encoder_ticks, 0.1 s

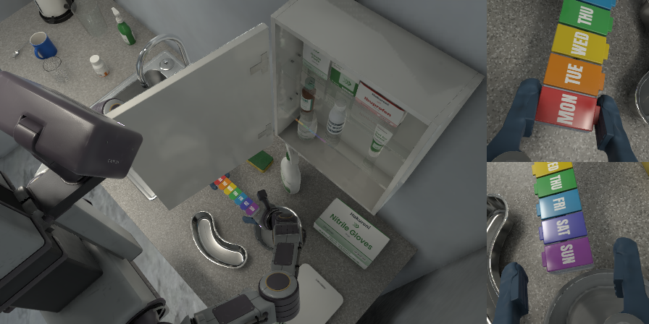R joints 77 22 59 67 14 -33 57, 429 -34 128, -6 73 -68, 100 7 -1, 72. L joints 85 32 37 77 -5 -29 67, 418 137 106, 4 -67 -74, -100 -6 0, 44. Torso joints 736. Base. Camera 222 -367 1303, 23 37 -90, 74 -67 -9
2924,2295,2718,2811,2210,1674,2701,72,3016,2407,2464,2919,1996,1722,2806,44,736,0,0,2048

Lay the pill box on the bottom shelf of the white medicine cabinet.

2889,2252,2721,2765,2198,1688,2706,72,3021,2407,2467,2926,1997,1724,2810,34,736,0,0,2048
